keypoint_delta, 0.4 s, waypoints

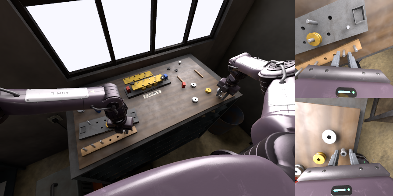R 497 628 504, 0 100 0, 58 -1 -81, 32. L -124 597 245, 0 100 0, 100 0 -8, 23. Base. Camera 660, 0 79 61, 100 0 0

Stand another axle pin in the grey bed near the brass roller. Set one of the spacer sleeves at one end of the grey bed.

R500500501519501473482501525 L500500501478500501524500498 B500500500
